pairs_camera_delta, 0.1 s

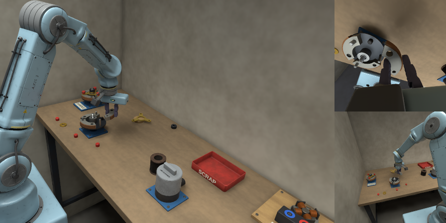R -240 5 1104, -8 89 46, 99 14 -9, 24. Camera 633, 9 -89 -46

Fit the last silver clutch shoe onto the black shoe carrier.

position x=-28 y=-9 z=+8 rotation rx=+0.8 ry=-8.4 rz=-4.3 grip=-24
